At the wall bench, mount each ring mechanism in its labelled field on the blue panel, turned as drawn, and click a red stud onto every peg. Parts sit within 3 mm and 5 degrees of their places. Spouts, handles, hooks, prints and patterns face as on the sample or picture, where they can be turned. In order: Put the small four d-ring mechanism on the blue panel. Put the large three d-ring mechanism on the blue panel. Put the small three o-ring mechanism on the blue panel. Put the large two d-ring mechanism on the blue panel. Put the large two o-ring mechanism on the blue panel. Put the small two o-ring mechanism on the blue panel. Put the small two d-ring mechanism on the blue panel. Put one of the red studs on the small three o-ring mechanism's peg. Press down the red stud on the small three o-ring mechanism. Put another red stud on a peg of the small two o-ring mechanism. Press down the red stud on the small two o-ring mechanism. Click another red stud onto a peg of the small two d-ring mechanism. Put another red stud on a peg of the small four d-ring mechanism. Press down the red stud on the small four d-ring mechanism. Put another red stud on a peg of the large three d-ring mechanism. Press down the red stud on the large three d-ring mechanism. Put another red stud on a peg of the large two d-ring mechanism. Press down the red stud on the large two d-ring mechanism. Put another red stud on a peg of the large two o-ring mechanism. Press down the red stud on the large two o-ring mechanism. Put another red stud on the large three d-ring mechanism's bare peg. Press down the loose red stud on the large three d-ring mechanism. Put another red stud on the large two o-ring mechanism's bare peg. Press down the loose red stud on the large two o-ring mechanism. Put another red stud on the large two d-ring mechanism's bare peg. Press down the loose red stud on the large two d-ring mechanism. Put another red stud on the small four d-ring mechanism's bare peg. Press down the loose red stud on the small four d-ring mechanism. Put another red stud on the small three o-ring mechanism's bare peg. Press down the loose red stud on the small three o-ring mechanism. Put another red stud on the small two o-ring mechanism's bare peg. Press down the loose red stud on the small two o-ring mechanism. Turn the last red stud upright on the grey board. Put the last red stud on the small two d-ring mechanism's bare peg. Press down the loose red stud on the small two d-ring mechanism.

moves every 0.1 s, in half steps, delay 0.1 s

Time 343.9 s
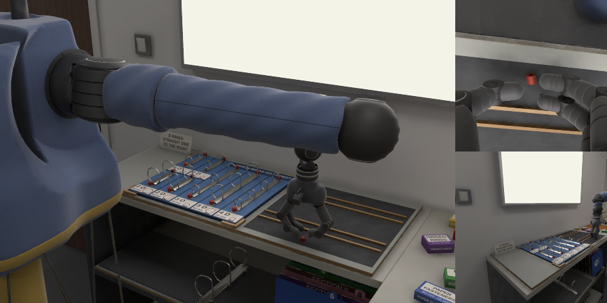C522 R552700589500600501415500553019t500478659i515520660m485520660e559584485

R497512500
R497506500
R497500500
hold
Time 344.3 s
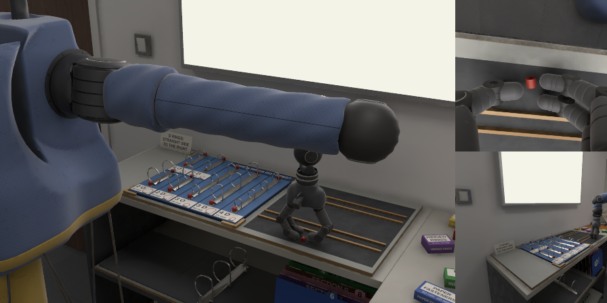C522 R552702589500600501415500553019t500478659i515520660m485520660e559585486

hold
Rt500505500i500495500m500496500
hold
Rt500504500i500495500m500496500
Rt500503500i500495500m500496500
Rt500503500i500495500m500496500
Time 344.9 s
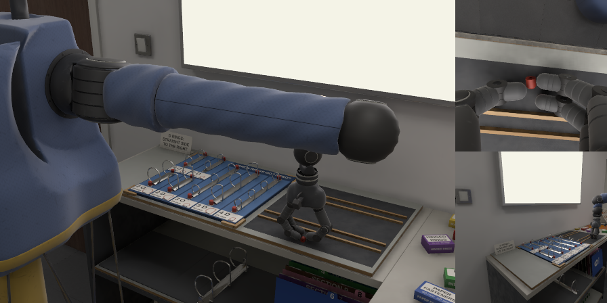C522 R552702589500600501415500553011t500483659i515516660m485516660e559585486

Rt500503500i500495500m500496500
Rt500499500i500499500m500496501
Ri500500499m500496500
Rm500495500
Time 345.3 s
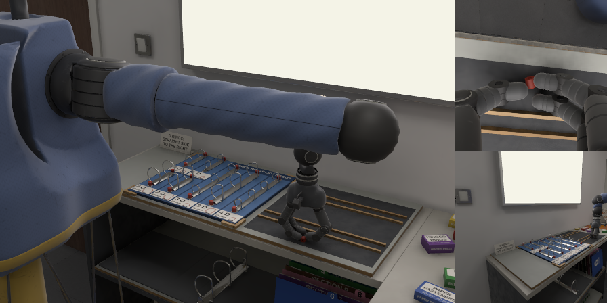C522 R552702589500600501415500553005t500484659i515512661m485512660e559585486

Rt500502499i500498499m500500499
Rt500504498i500497499m500500499
Rt500501500i500500501m500498500
Rt500502499i500499499m500498500
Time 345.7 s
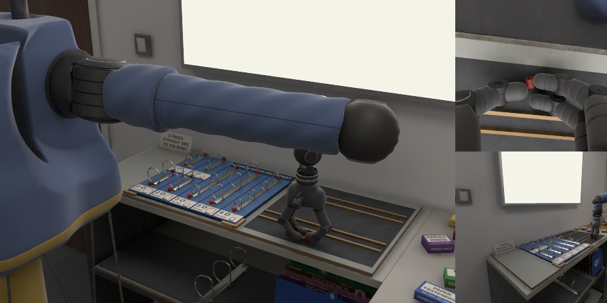C522 R552702589500600501415500553004t500484659i515512660m485509659e559585486

Rt500503498i500497498m500497499
Rt500505497i500496497m500497498
Rm500498499
Rt500505498i500494497
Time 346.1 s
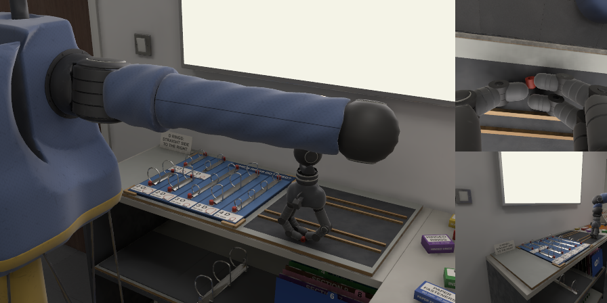C522 R552702589500600501415500553002t500485658i515513660m485506659e559585486

Rm500499500
hold
Rt500504498
hold
hold
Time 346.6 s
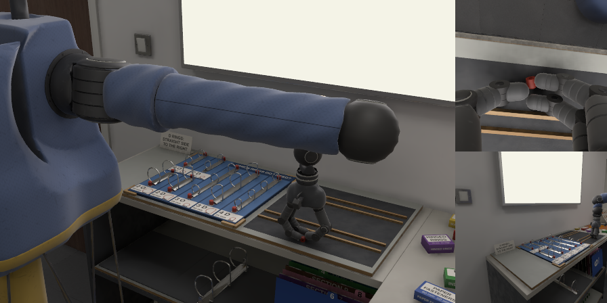C522 R552702589500600501415500553001t500486658i515514660m485505658e559585486

R497486500
R498474499500502500500
R498472499500512500500
R498476499500520500500
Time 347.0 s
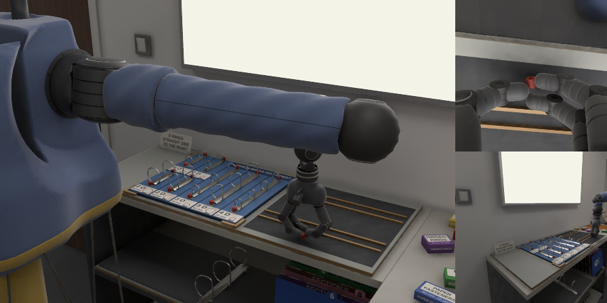C522 R552699589500600501416500554001t500486658i515514660m485505658e559585485

R500478500500526500500
R501480498501524498500
R500488497511514493500
R497496497521506486500
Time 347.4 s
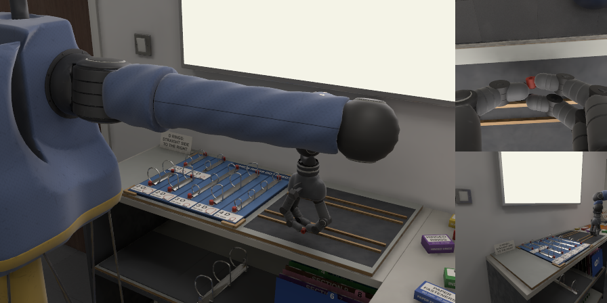C522 R553695589501600502426499568001t500486658i515514660m485505658e558584484

R494500495528502481500
R494500495529500480500
R494500498529498480500i500492496m500499500
R494500498529498480500
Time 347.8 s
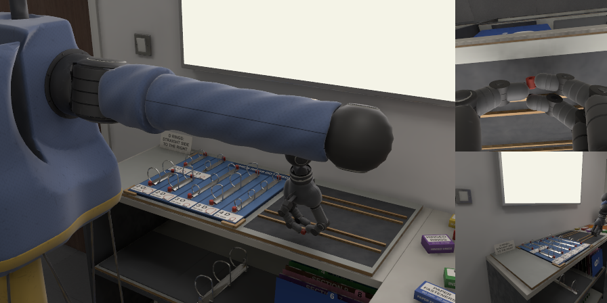C522 R553696589515597521427496568001t500486658i515514660m485505658e551582469

R494500498529500480500
R495500496530500478500e437488419
R495500496530500478500
R495500496531500481500
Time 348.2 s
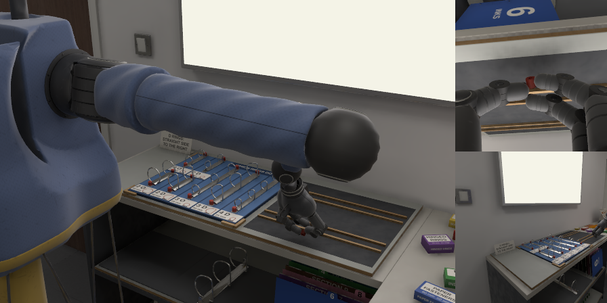C522 R553696589529587540426493567001t500485659i515513660m485504658e541579454

R494502495529498480500e450490441
R495500496529498480500
R497500495528500481500
R497502495528500481500
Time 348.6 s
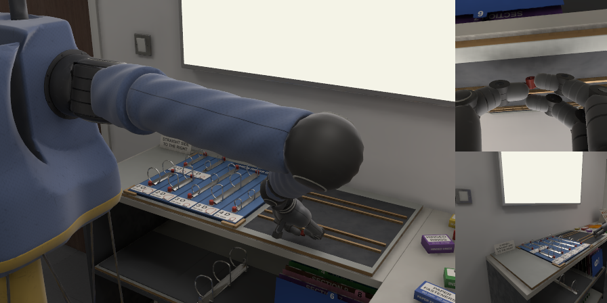C522 R552697589539573556425490566001t500485659i515513660m485504658e532578444

R497504495529500480500e503514503
R497504495528500479500
R498502496528500479500
R497506495526500480500
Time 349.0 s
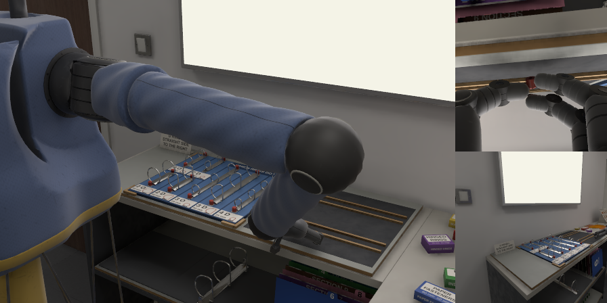C522 R552697588548555568424488563001t500485659i515513660m485504658e532580444

R498504493522500482500
R498500496514500488500
hold
hold
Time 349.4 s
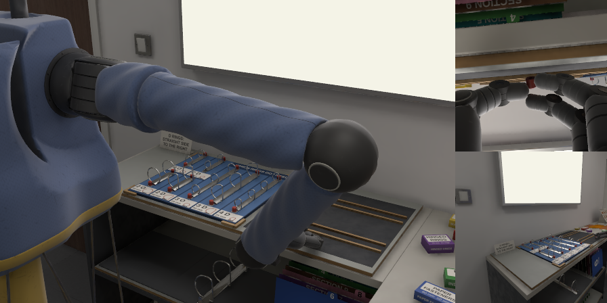C522 R552698587552541575422486562001t500485659i515513660m485504658e540584454

R497496500500502497500
hold
hold
R497502500
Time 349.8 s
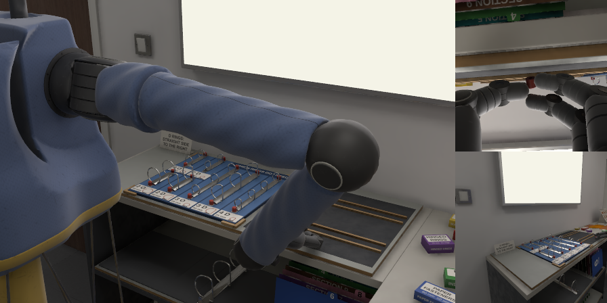C522 R552698587553541574423487562001t500485659i515513660m485504658e541585456

R497506500
R497506500
R497506500
R496506499
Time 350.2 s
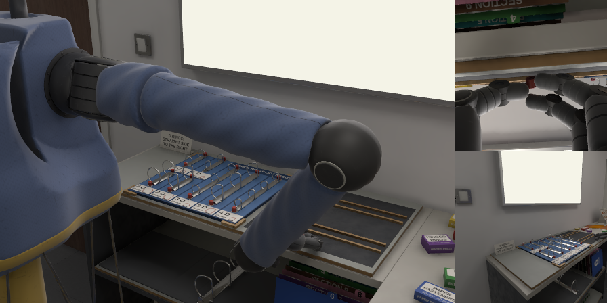C522 R552699588553540574423487562001t500485659i515513660m485504658e543585457

R497496500
R497496497
hold
hold
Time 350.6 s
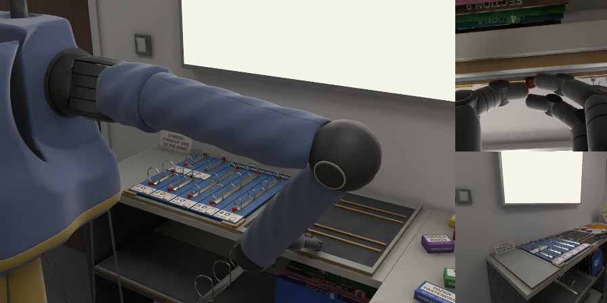C522 R552699588553541574423487562001t500485659i515513660m485504658e543585458

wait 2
Rt500504499i500494497
Rt500502500i500497499
Rt500499500i500501500
Rt500498499i500502500m500502500
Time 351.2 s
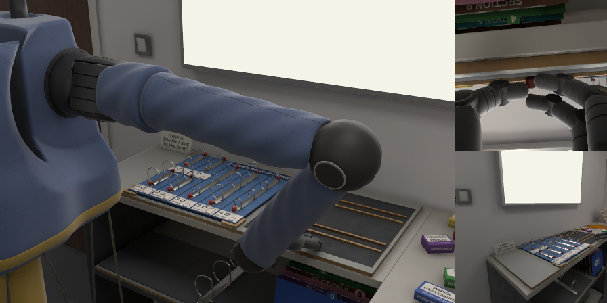C522 R552699588553541574423487562001t500485660i515513660m485504658e543585458

Rt500496499i500504500m500504500
Rt500492500i500509500m500515501
Ri500507500m500515502
Rt500496500m500512502
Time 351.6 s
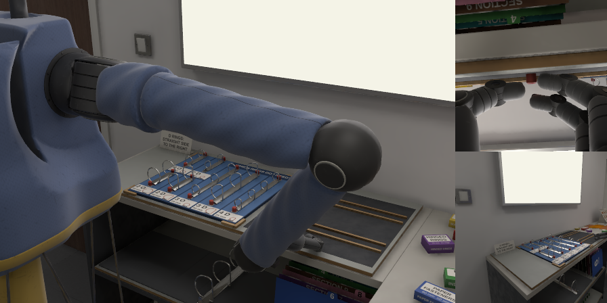C522 R552699588553541574423487562014t500479659i515519660m485513659e543585458

hold
hold
hold
Rm500501500
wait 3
R496496499
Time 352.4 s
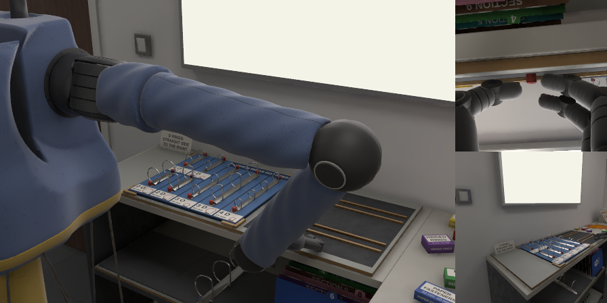C522 R552699588553541574423487562022t500476659i515521660m485521660e543585458

R496494499
R495488496
R495480496
R494472495
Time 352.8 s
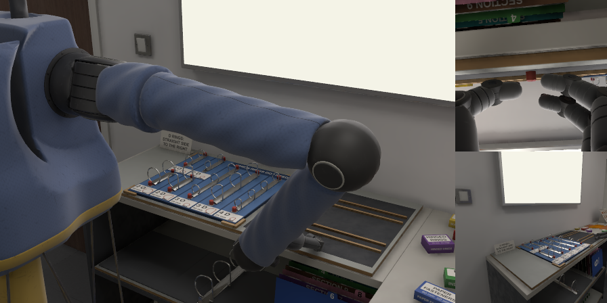C522 R552698587553541574423487562022t500476659i515522660m485521660e542585457

R494468495
R497476500492500507500
R501488508480498515500
R504494511475498518500
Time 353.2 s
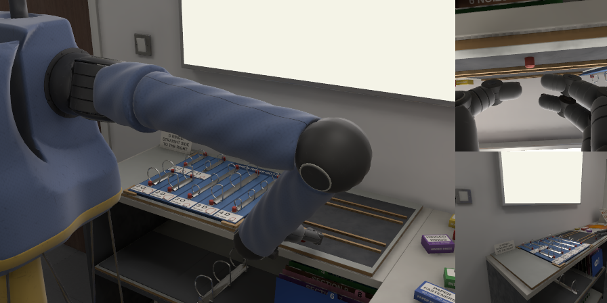C522 R551693587552546572423487563022t500476659i515522660m485521660e536582449

R504492508474498520500
R501492506474498520500
R502492501475500518500e500460503
R500490503475500518500
